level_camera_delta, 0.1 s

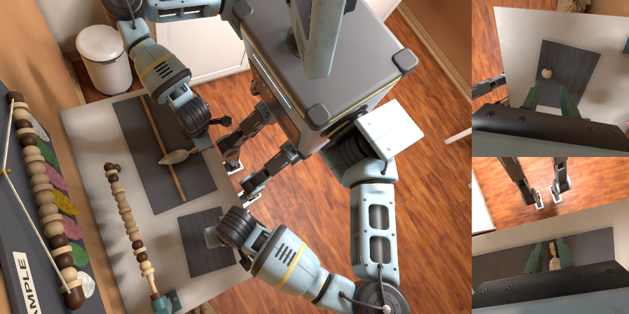R 52 860 380, 17 98 7, 43 -1 -90, 26. L 119 847 89, -1 100 -1, -96 -1 -28, 36. Base. Camera 919, 17 92 36, 98 -19 0

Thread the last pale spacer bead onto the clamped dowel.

R500500500 L511515491501500498500
